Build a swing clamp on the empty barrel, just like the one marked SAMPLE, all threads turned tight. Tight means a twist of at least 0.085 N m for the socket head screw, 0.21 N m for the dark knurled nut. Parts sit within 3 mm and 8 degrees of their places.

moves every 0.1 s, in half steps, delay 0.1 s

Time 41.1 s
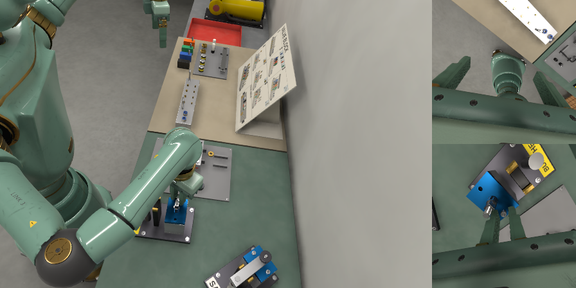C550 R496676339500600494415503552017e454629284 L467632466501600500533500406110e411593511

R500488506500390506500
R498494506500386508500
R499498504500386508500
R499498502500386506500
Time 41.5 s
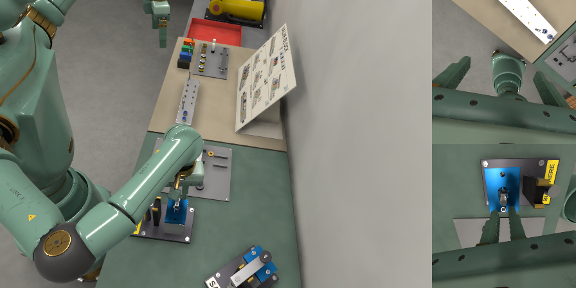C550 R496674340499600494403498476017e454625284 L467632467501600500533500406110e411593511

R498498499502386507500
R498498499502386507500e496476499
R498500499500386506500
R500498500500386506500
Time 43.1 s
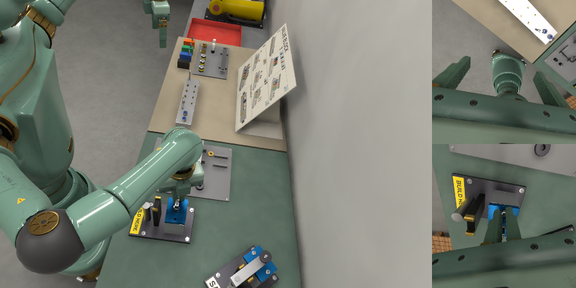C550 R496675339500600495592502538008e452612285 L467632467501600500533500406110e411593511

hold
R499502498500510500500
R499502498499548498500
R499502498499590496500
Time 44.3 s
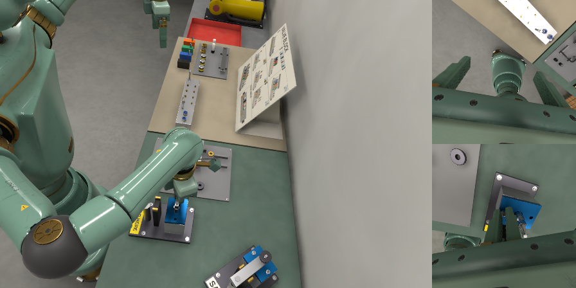C550 R497675339500600494533494406008e453616284 L467632466500600500533500406110e411593511

R496502499500618494500
R496502499500618494500
R496502501500616494500
R496502501500616494500
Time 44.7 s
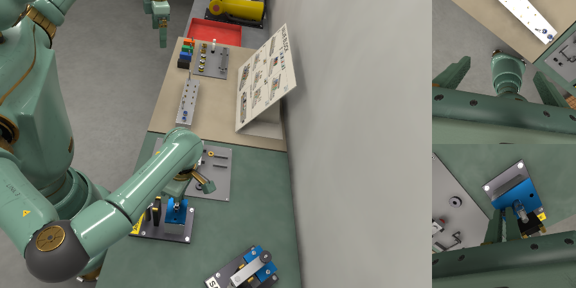C550 R497675338500600494452495413008e453620283 L467632466501600500533500406110e411593511

R496502501500616494500
R496502501500618494500
R498502501500618494500
R498502501500616494500
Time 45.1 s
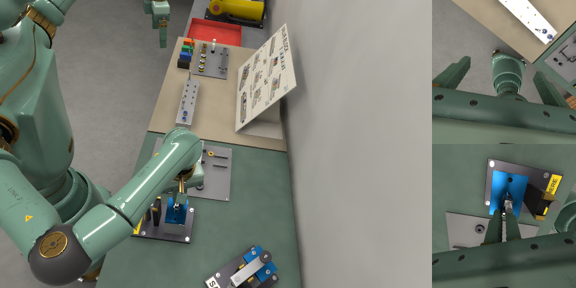C550 R496675338500600494403499477008e453624283 L467632466501600500533500406110e411593511

R498502501500616494500
R498502501500610494500
R498502501501572496500
hold
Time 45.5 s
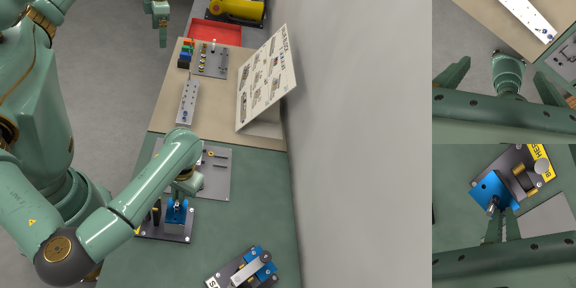C550 R496676338500600493415503552008e453628284 L467632466501600500533500406110e411593511

hold
R499502502500502500500
R500498500500500500500
hold
hold
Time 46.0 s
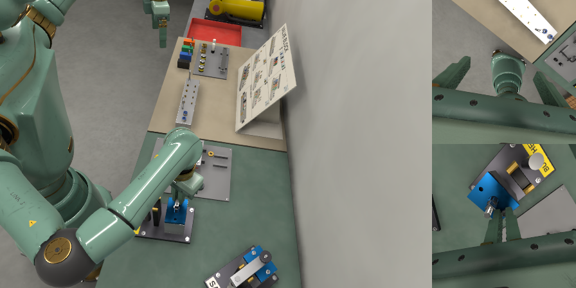C550 R496676338500600494417503556008e453628284 L467632467501600500533500406110e411593511

hold
R500500500500500500510
R500500500500500500509
hold
R498498499
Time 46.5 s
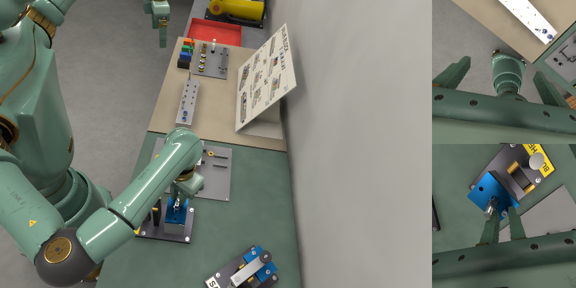C550 R496676338499600494417503556017e453628284 L467632467501600500533500406110e411593511

R498498501500498500500
R499494504500466500500
R500492508501420504500
R498492508500392506500
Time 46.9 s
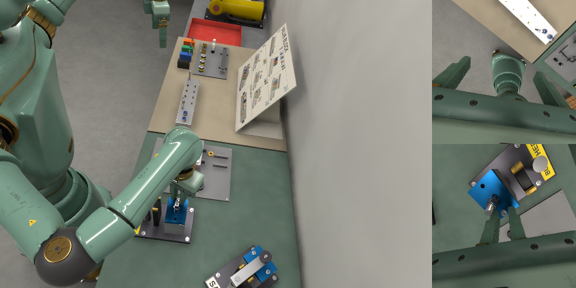C550 R496675339500600494409503541017e454628284 L467632466501600500533500406110e411593511

R498494506500386506500
R499496504502386507500
R499498502502386509500
R500500500500386508500
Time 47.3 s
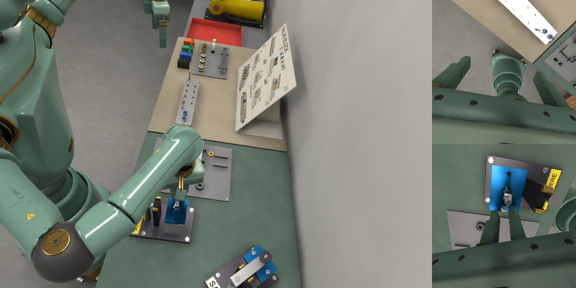C550 R496674340500600494408498460017e454624284 L467632466501600500533500406110e411593511

R498500499500386506500
R498498499500386506500
R498498499500388506500
R500498500502386507500
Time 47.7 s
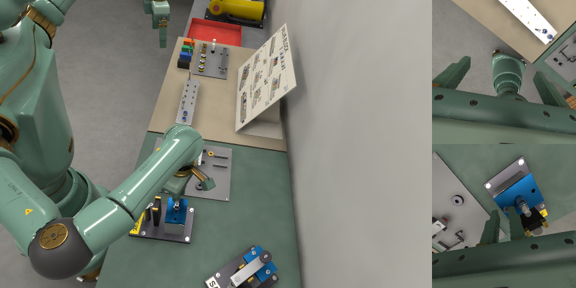C550 R496674340500600494468494405017e454620285 L467632466501600500533500406110e411593511

R500498500502386507500
R500498500500386506500
R498500499500386506500
R498500499500386506500
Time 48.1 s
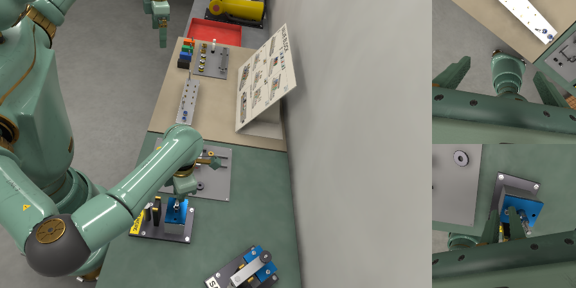C550 R496674340500600494549495413017e453617285 L467632466501600500533500406110e411593511

R498498499500386508500
R499498498500386508500
R499502496502386507500
R500506494502386507500
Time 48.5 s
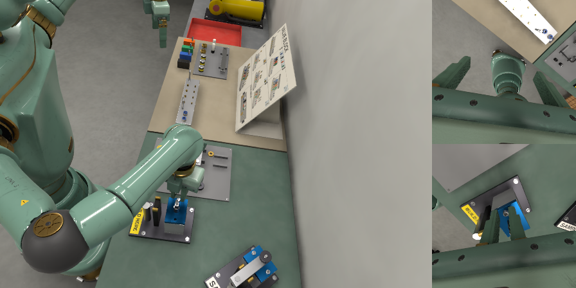C550 R496674340500600494598499478017e453614285 L467632467501600500533500406110e411593511

R498510491500390506483
R497506495501424504500
R499502498499468502500
R499502498499494502500
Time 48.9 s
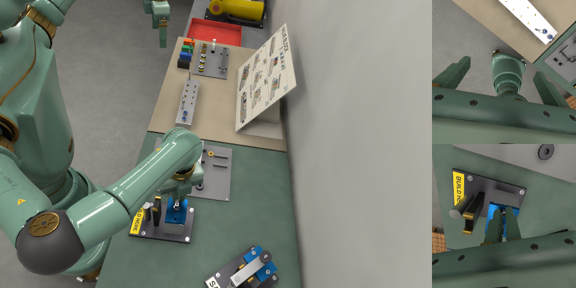C550 R496676339501600495591502542008e452613284 L467632467501600500533500406110e411593511

R499502498499504502500
R499502498501538498500
R499502498499582496500
R499502498498610493500e502506501
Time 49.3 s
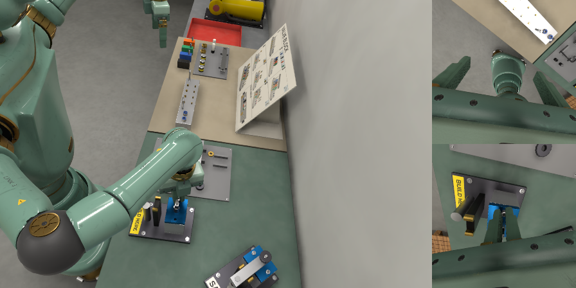C550 R496676339500600495597501526008e452613284 L467632467501600500533500406110e411593511

R499502498498616493500
R499502498500616494500
R496502499500618494500
R496502499498618493500
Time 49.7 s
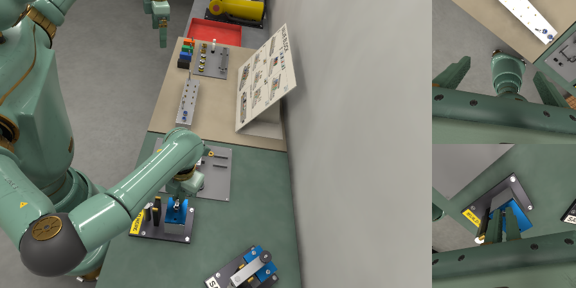C550 R497676339500600495585497447008e453615284 L467632467500600500533500406110e411593511

R496502499498616493500
R496502499500616494500
R496500499500618494500
R496500499500618494500
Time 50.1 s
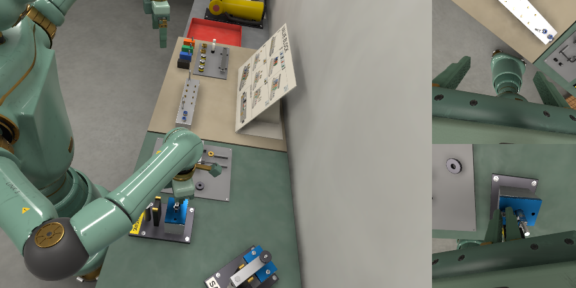C550 R497676338500600494517494402008e453618284 L467632466501600500533500406110e411593511

R496500499498616493500
R496502501498616493500
R496502501500616494500
R496502501500616494500
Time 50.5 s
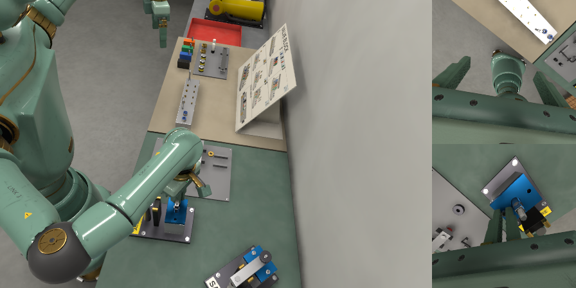C550 R497676338500600494437495422008e453622283 L467632466501600500533500406110e411593511

R496500501500616494500
R498500501500616494500e500512500
R498500501500614494500
R498500501500614494500
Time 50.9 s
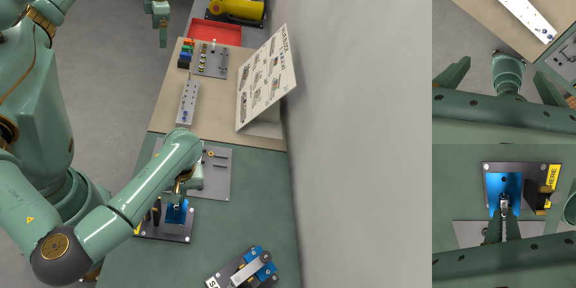C550 R496676338500600494400500495008e453625283 L467632466501600500533500406110e411593511

R498500501500612494500
R498500501502578494500
R498500501501532498500
R498500501500506500500
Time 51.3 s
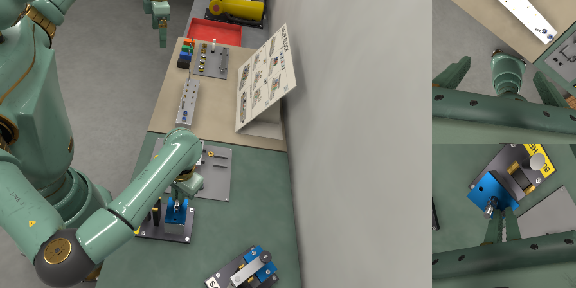C550 R496676338500600494418503557008e453628284 L467632466500600500533500406110e411593511

hold
R498498499
hold
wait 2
R500498500500500500510
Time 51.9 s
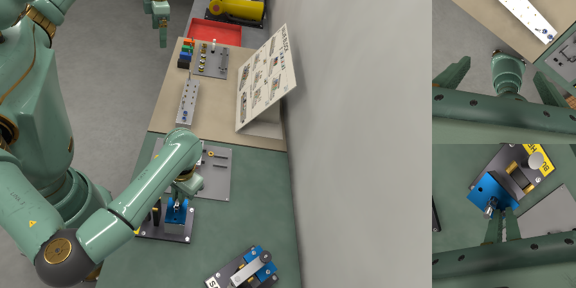C550 R496676338500600494418503557008e453629284 L467632467500600500533500406110e411593511

R500498500500500500509
hold
hold
R498500499
R499496504499470502500
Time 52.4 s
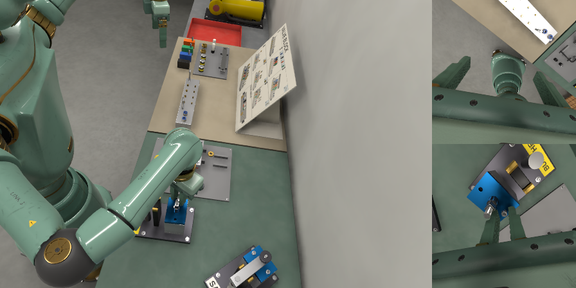C550 R496676338500600494418503557017e453628284 L467632466501600500533500406110e411593511

R498492506501426504500
R500490508500396506500
R498492506500388506500
R499496504500386506500
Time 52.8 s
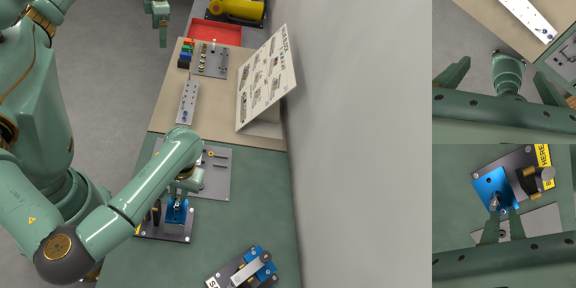C550 R496675339500600494401501516017e454626284 L467632467501600500533500406110e411593511

R499498502502386507500
R498500499502386509500
R498498499500386506500
R500498500500386506500
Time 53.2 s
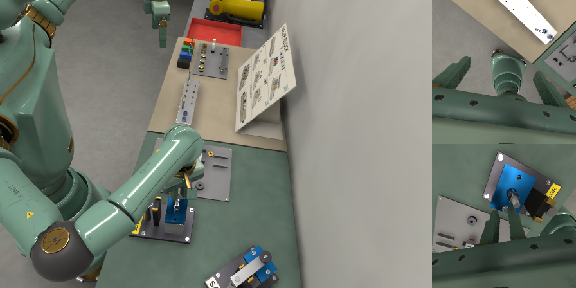C550 R496674340500600494422496437017e454622284 L467632466501600500533500406110e411593511

R500498500500386506500
R500500500500386506500
R498500499500386506500
R498498499502386509500
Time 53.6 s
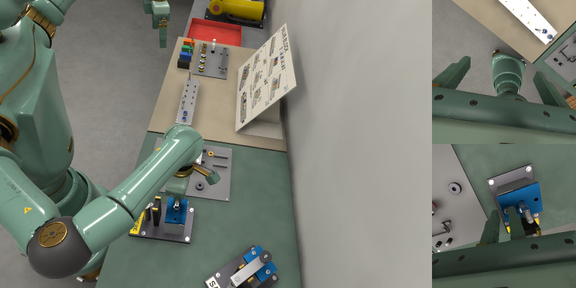C550 R496674340500600494495494400017e454619285 L467632467501600500533500406110e411593511

R498498499502386509500
R498498501500386506500
R499498502500386506500
R500500500500386506500
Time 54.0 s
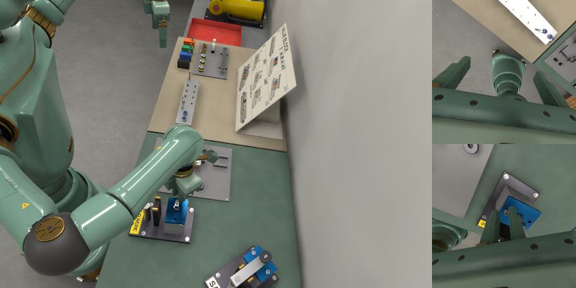C550 R496674340500600494571496429017e453616285 L467632466500600500533500406110e411593511

R499500496502386507500
R498504493502386509500
R498508491500386508483
R500508494501414504500
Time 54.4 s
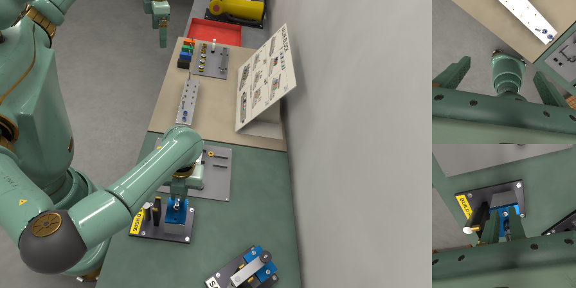C550 R496675339500600494600500505017e453613285 L467632466501600500533500406110e411593511

R499504496501460502500
R499504498
hold
R499504498498530499500
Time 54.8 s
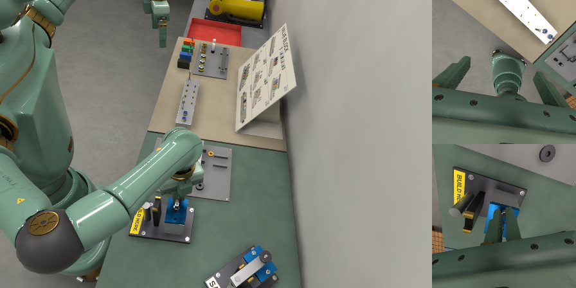C550 R496675339500600495590502543008e452613284 L467632467501600500533500406110e411593511

R499504498499576496500
R499504498498606493500e501508498
R499504498500616494500
R499504498500618494500
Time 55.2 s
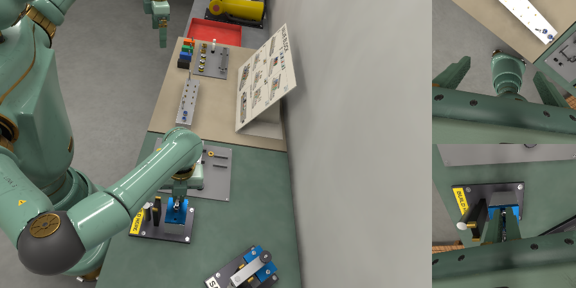C550 R496675339500600494600500500008e452614284 L467632467501600500533500406110e411593511

R497504497500618494500
R497504497498616493500
R497504497498616493500
R497504497500618494500
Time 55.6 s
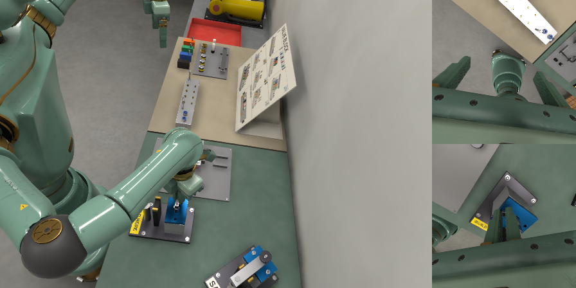C550 R497676339500600494567496426008e453616284 L467632467501600500533500406110e411593511

R494504498500618494500
R494504498500618494500
R494504498499616496500
R496504499499616496500
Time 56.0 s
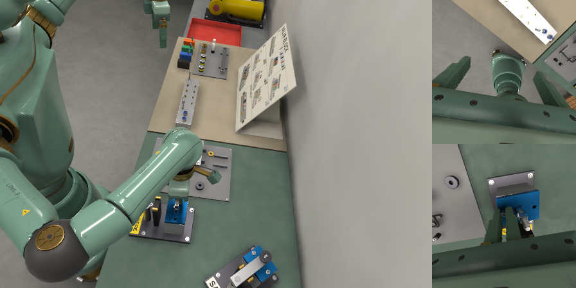C550 R497676338501600494489494401008e453620283 L467632466500600500533500406110e411593511

R496504501500618494500e503512503
R496504501500618494500
R496504501500616494500
R496504501500616494500
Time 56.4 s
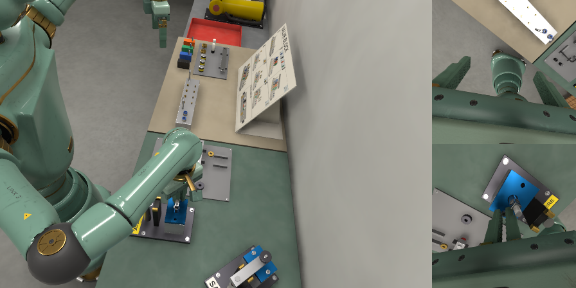C550 R497676338501600494419497441008e453622283 L467632466501600500533500406110e411593511

R498504501500616494500
R498504501502618494500
R498502501502618494500
R498502501500588494500
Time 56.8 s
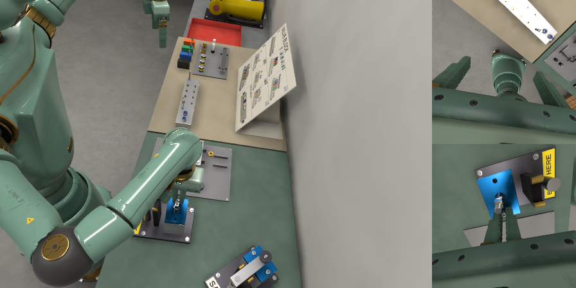C550 R496676338500600494402501521008e453626283 L467632466501600500533500406110e411593511

R499502502501542498500
hold
R499502502500504500500
hold
